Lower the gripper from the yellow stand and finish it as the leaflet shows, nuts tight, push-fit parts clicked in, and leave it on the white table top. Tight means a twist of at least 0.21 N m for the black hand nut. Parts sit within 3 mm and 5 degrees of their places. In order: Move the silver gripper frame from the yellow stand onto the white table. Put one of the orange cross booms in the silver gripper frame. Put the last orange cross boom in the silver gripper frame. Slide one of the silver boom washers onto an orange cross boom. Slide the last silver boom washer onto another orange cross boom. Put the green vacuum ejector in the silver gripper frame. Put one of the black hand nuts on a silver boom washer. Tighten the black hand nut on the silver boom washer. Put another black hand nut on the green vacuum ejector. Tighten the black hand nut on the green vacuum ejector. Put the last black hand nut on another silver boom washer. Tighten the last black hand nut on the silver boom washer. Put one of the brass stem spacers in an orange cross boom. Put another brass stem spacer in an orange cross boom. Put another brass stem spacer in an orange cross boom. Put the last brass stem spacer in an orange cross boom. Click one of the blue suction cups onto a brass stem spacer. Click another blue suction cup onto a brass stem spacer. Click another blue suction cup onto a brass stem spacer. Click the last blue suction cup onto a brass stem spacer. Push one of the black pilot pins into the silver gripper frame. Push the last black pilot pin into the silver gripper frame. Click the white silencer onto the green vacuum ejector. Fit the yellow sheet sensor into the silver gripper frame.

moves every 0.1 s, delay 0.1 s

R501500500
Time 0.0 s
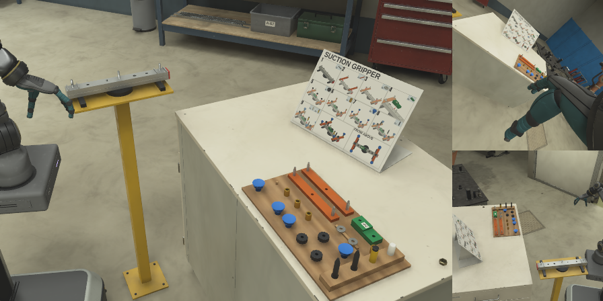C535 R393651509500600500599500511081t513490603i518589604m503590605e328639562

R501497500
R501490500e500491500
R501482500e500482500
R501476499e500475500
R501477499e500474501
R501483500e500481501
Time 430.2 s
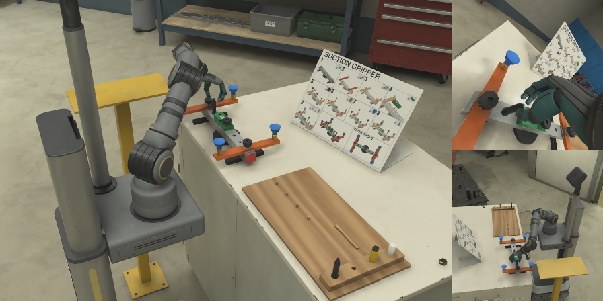C535 R494712645502600496600499508021t513522604i520556605m505556605e474653562

R542492449500498500500e514468453
R544497446e507470452
R544499445501499501500e501473453
R544499445501499501500e496476456
R545499444e492479459
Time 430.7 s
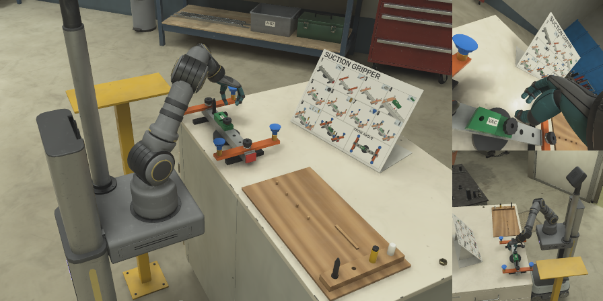C535 R512709623501600497599499510024t513521604i520558605m505558605e477640542

R545500444500499500500
R544500445500499500500
R544500445500498501500
R543499444
R542499443501499500500
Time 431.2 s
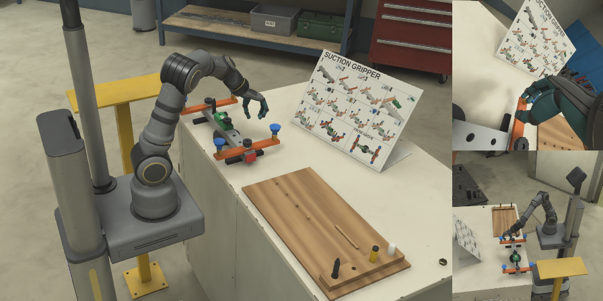C535 R531709600501600498599500512024t513521604i520558605m505558605e471633528

R540499442501499500500
R538499440501499500500
R536500439
R534500438500498500500
R531500437
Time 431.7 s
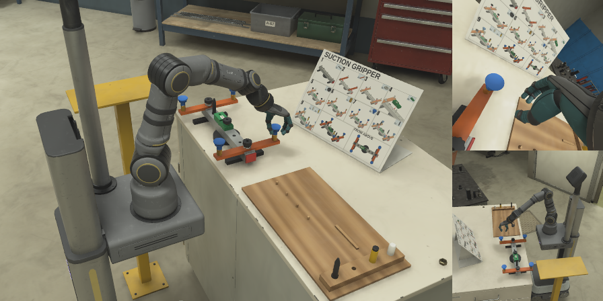C535 R547709574500600499599500514024t513521604i520558605m505558605e466631522

R529499436500498500500
R526499434
R523500433500499500500
R520500433500498500500
R518500432e504502481
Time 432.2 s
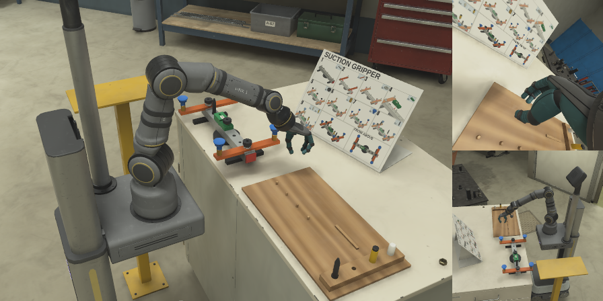C535 R559709547500600500599500516024t513521604i520558605m505558605e466631517

R515500431500498500500
R513499431
R510499431500498500500
R508499431
R507500430
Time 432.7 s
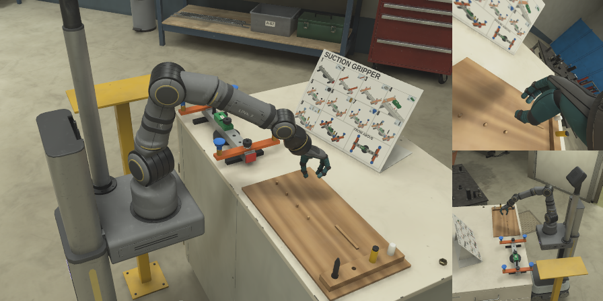C535 R565709517500600500598500519024t513521604i520558605m505558605e468632507

R506500430499498500500
R506500430
R506500430500498500500
R506500431
R505501430500499500500
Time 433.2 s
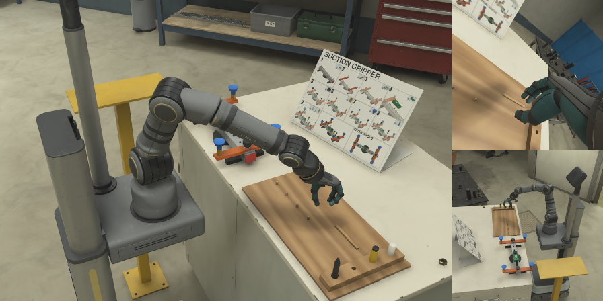C535 R568709487500600500598500521024t513521604i520558605m505558605e471638493

R505502431e509523463
R505504434499499500500
R505507440
R504511453500499500500
R503515470
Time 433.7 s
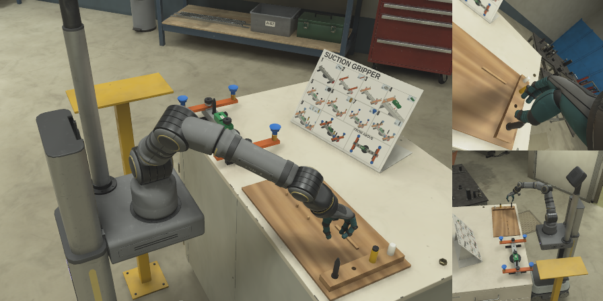C535 R570711458500600500597500523024t513521604i520558605m505558605e476648479

R502515485
hold
hold
hold
hold
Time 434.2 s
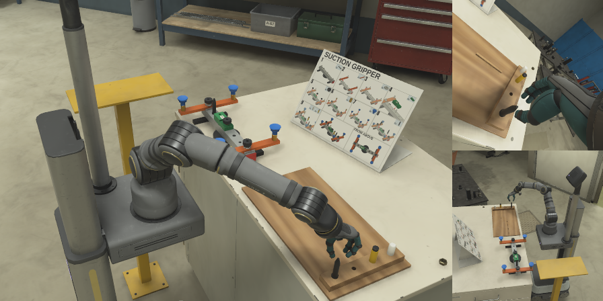C535 R571715453500600500597500523024t513521604i520558605m505558605e477651476

hold
hold
R500500501
R500500502
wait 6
R500507500
R500514500
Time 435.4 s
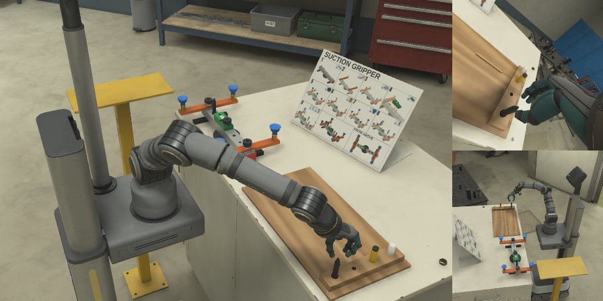C535 R571716453500600500597500523024t513521604i520558605m505558605e477651476

R500520500
R501521500
R500521501
R500521501
R500520501
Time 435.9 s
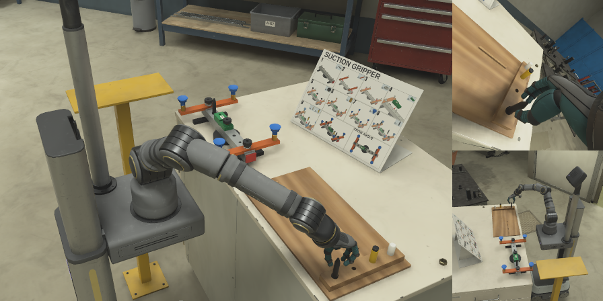C535 R570725453500600500597500523024t513521604i520558605m505558605e478654474

R501518500
R501512501
hold
R500501501
Rt500503500i500497500m500498500
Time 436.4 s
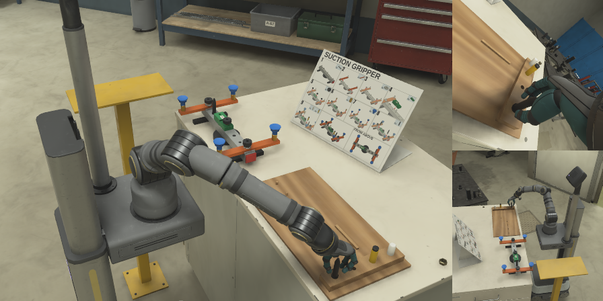C535 R571729453500600500597500523024t513521604i520558605m505558605e479655473

R500500500t500505500i500495500m500496500
Ri500494500m500496500
Rt500504500i500494500m500496500
Rt500503500i500494500m500496500
Rt500503500i500494500m500496500
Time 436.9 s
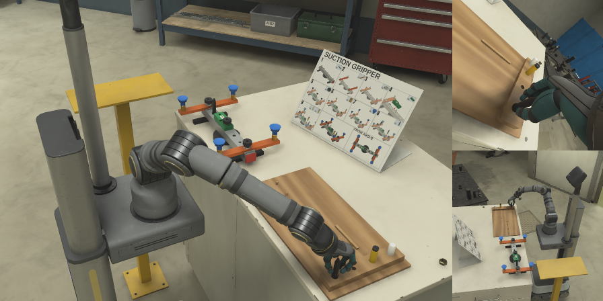C535 R570729453500600500597500523012t513526604i520550606m505552605e478655473

Rt500504500i500494499m500496500
Rt500499500i499499499m500496500
Rm500496500
Rt500499500m500495500
Rt500506499i500497500m500500499
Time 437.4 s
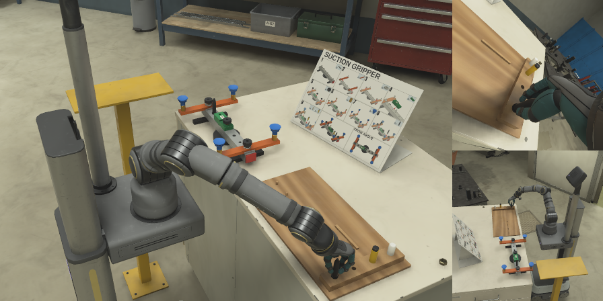C535 R570729453500600500597500523009t513525605i520548605m505547605e479655473

Rm500501499
hold
Ri499497499m500499500
hold
Rm500498499
hold
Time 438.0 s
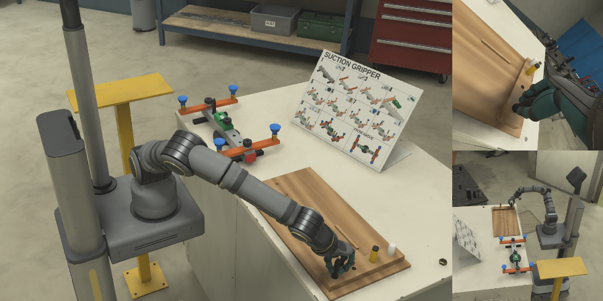C535 R570729453500600500597500523008t512528605i520548606m505548605e478655473

hold
R500487501
R501473504
R501459516499502500500
R501453530499504500500
R501456546500505500500
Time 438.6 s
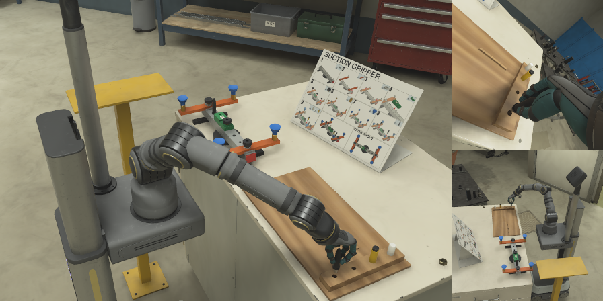C535 R571718457500600500598500521008t512528605i520548606m505548605e477649478

R502464556500506500500
R502477563500506500500
R503488567500506500500
R502495569501506500500
R502499570501505500500
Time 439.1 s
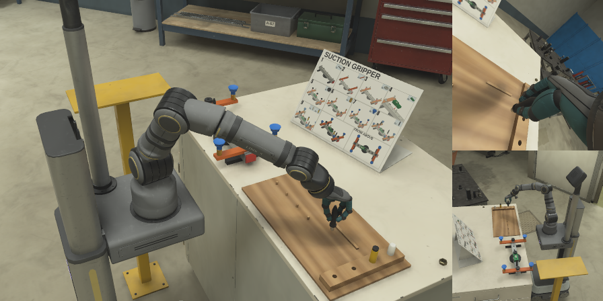C535 R571708484500600500599500512008t512528605i520548606m505548605e473637495

R502500570500505500500
R502500570500506500500
R502499570500506500500
R501499570500506500500
R499499570500506500500
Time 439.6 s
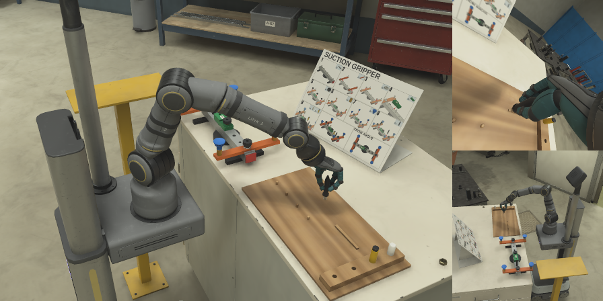C535 R572708514500600500600500504008t512528605i520548606m505548605e473633509

R496499570501506500500
R491499569501506500500
R486500568501507500500
R480500566500507500500
R475500564500507500500
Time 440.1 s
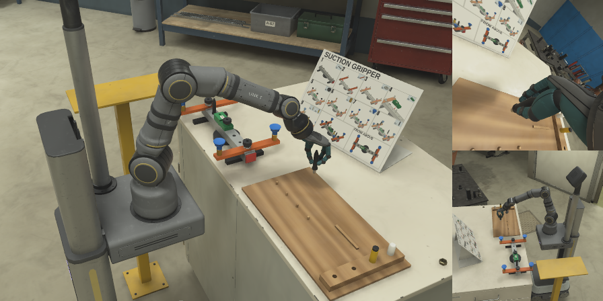C535 R567709544500600500600500495008t512528605i520548606m505548605e472633519

R469499561500507500500
R464499558500507500500
R458499554500507500500
R454499551501506500500
R450500548501506500500
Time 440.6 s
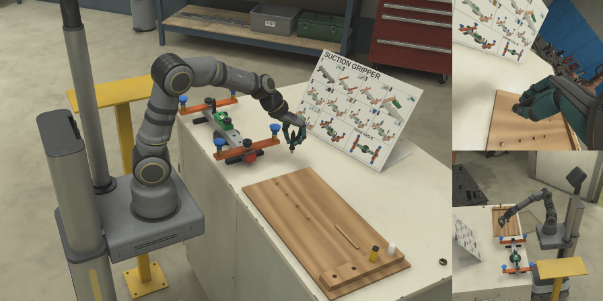C535 R551708569500600500599500485008t512528605i520548606m505548605e467632525

R448500546500506500500
R447500544500506501500
R447500543500506501500
R448500541500506501500e503503510
R450501539500505500500
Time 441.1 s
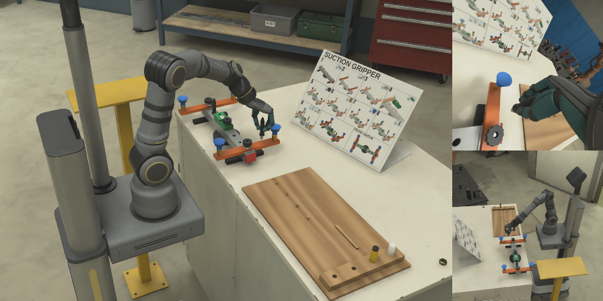C535 R528709588500600500597500476008t512528605i520548606m505548605e464632529

R460508532500504500500
R470516524500503500500t502504499i499497499m500499500
R483522514500502501500
R493522506
R498516501
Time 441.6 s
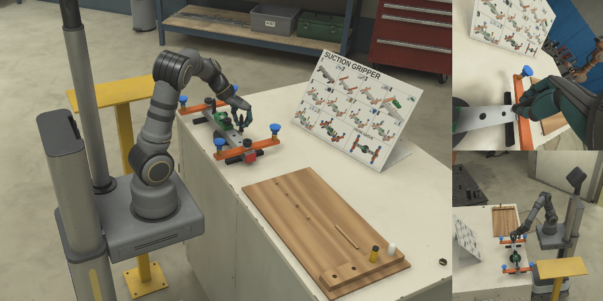C535 R515715598500600500596500471008t513528605i520548606m505548605e469634535

hold
hold
R501500499
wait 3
R501499499
R501499498
Rt500504499
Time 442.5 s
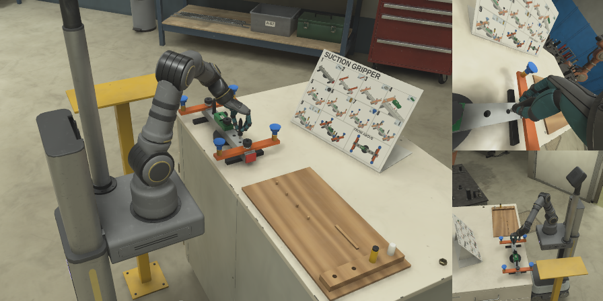C535 R515717598500600500596500472008t513528605i520548606m505548605e469634535

hold
hold
hold
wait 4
R501504499501500500500
R501509499502500500500
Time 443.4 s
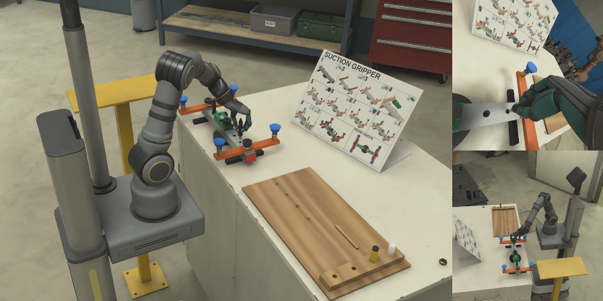C535 R515717598500600500596500472008t513528605i520548606m505548605e469634535

R501511499
R500509500
R500508500501500500500
R500507500
hold
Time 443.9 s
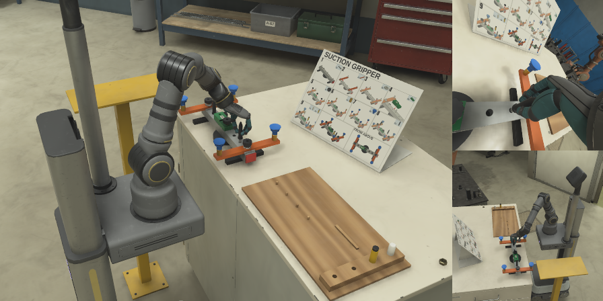C535 R515721598500600502596501472008t513528605i520548606m505548605e471635536

hold
hold
R501505499t500506499i500496499m500498499
R501509499t500511497i499493498m500495498
R501512499t501517494i498491496m499493496
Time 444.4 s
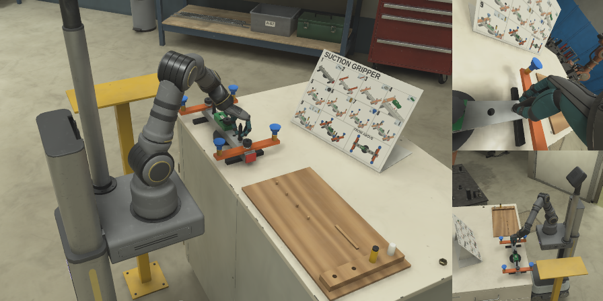C535 R515723598500600502596501471006t512528605i521547606m505548605e471635537

R501514499
R501514499t502516494
R500516499
R501517499m501494498
R501517499
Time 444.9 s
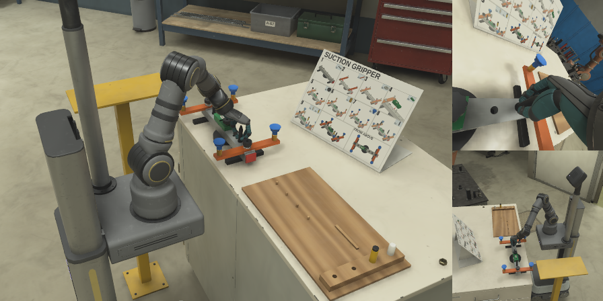C535 R515727598500600502596500472005t512529604i520546605m504547604e473637538

R501514499
hold
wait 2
R500503500
R500498500
R500497500
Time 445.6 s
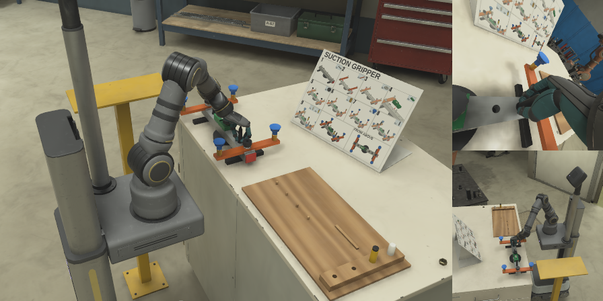C535 R515729598500600502596500471005t512529604i520546605m505547604e473637539

hold
Rm499493497
R501498499
R501498499
Rt502512496i498493498m500494497
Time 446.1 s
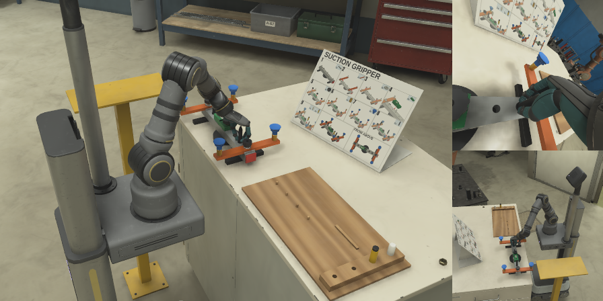C535 R515728598500600502596501472006t512529604i520547605m505547605e473637539

Rt501504499i499498499m500498499
Rt500499500i500501500m500501500
Rt500499500i500501500m500502500
Rt500499500i500502500m500502500
Rt500498500i500502500m500503500
Rt500496499i500506499m500505500
Rt501496500i500505500
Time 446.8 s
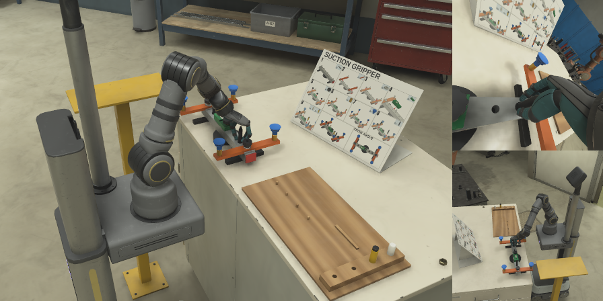C535 R515728598500600502596501472013t511525604i520551605m504552605e473637538

Rt501498500m501503500
hold
R501498500
R501488500
R501474499
R501460498
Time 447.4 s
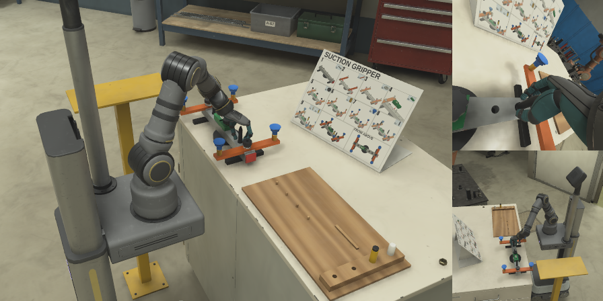C535 R515726598500600502596501471019t512523604i520554605m505554605e471636537

R504453495t501497500i500504500m500504500
R514460482500501500500t501496500i500505500m500505500
R525473467t500497500
R534486454499502500500
R539494448
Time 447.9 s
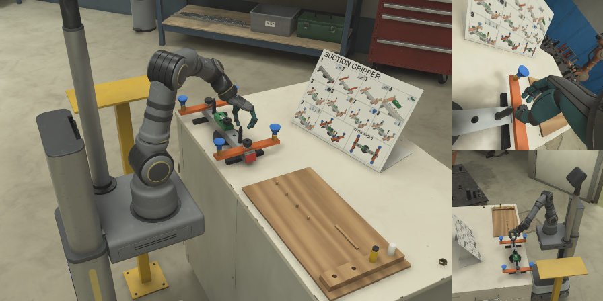C535 R520710591500600502596501471026t513520604i520559605m505559605e463631529

R541498446499502500500
R542500446
R542500445
R542500445500501500500
R541499445500502500500
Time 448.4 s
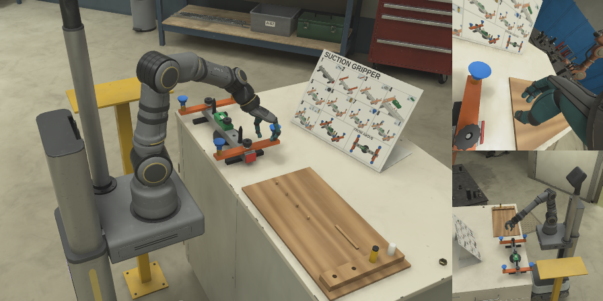C535 R538709568500600502595501469027t513520604i520559605m505559605e460630524

R541499445
R541500445499502499500
R541500445
R541500445499502499500
R542499445
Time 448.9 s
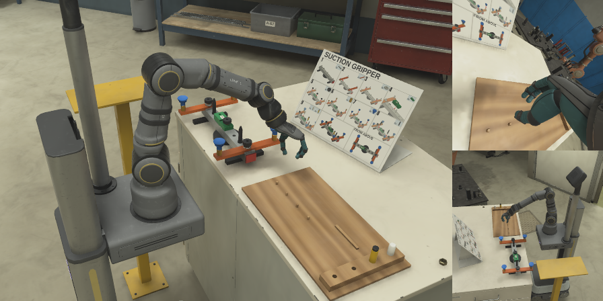C535 R556709544500600501594500467027t513520604i520559605m505559605e465631521

R542500446500502500500
R542500446e528508486
R541500445500502500500
R541499445
R541500445499502499500
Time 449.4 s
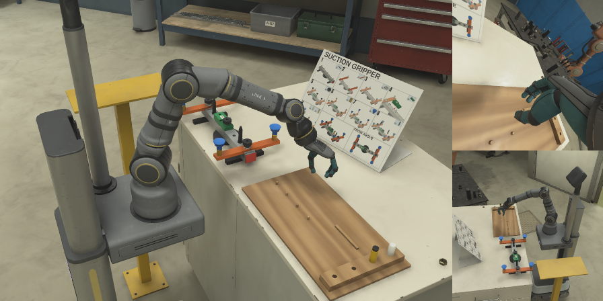C535 R574709521499600501593501464027t513520604i520559605m505559605e478635516

R541500446
R541500445499502499500
R541500446
R541500446
R541502446500501499500
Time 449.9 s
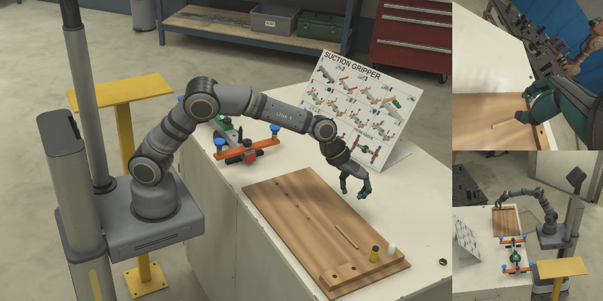C535 R592709498499600500593501462027t513520604i520559605m505559605e492645507

R539509448500502499500
R538517451
R532526458
R526530466499501499500
R517529478
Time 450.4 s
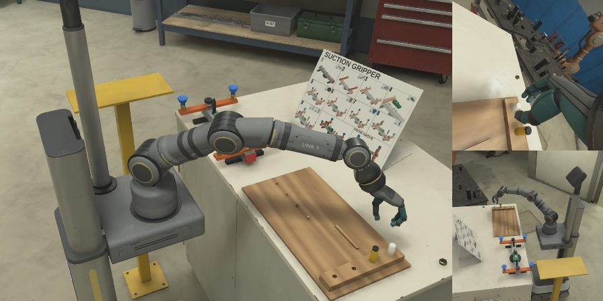C535 R608715476500600501592501461027t513520604i520559605m505559605e507666498

R510525488
R504516496500501500500
hold
hold
hold
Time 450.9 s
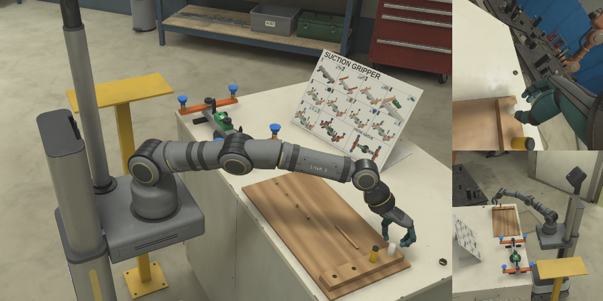C535 R611723472500600500591500459027t513520604i520559605m505559605e510674498

hold
hold
hold
R500499501
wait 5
R499507500
R499515500
R500520500
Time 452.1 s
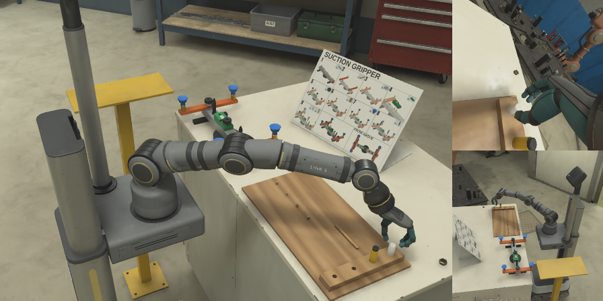C535 R611725472500600500591500459027t513520604i520559605m505559605e510674498

R500519500
R500513500
hold
hold
Rt500502500i500497500m500498500
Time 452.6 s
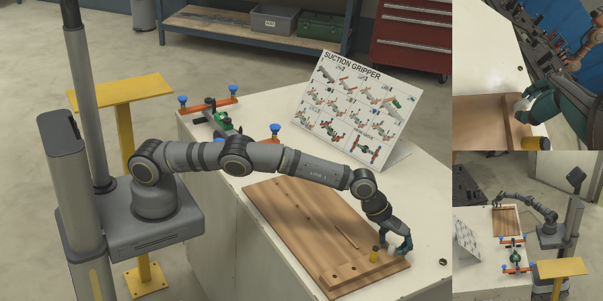C535 R611731472500600500591500459027t513520604i520559605m505559605e510675497

Rt500505500i500495500m500496500
Ri500495500
Rt500504500i500495500m500496500
Rt500503500i500495500m500496500
Rt500503500i500494500m500496500
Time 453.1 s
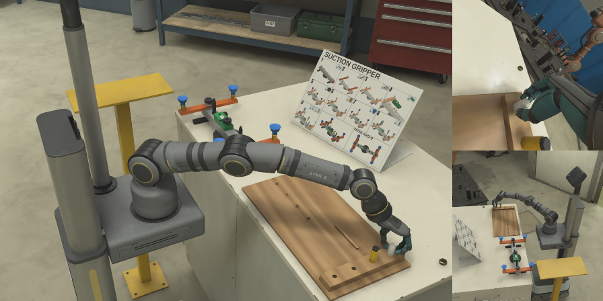C535 R611731472500600500591500459016t513525604i521553606m505554605e510675497

Rt500504500m500496500
Rt500499500i499500499m500496500
Rm500496500
Rt501505499i499496499m500500499
Rt501508498i500495499
